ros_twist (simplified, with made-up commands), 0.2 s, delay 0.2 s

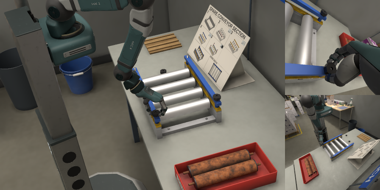R 297 -225 134, 0 -2 -100, 70 -71 1, 25, tips 9 25 123, 24 64 124, 7 67 123. Base. Camera -208 -1425 1220, 28 75 -60, 89 -44 -12

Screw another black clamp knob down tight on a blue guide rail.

twist: {linear: {x: -0.001, y: 0.000, z: 0.002}, angular: {x: 0.20, y: -0.36, z: -0.54}}
gripper: {position: 0.010}
thumb: {thumb_x: 0.005, thumb_y: 0.001, thumb_z: -0.005}
index: {index_x: 0.000, index_y: 0.000, index_z: 0.000}
middle: {middle_x: 0.000, middle_y: 0.000, middle_z: 0.000}
cmd_vel: {linear: {x: 0.000, y: 0.000}, angular: {z: 0.00}}
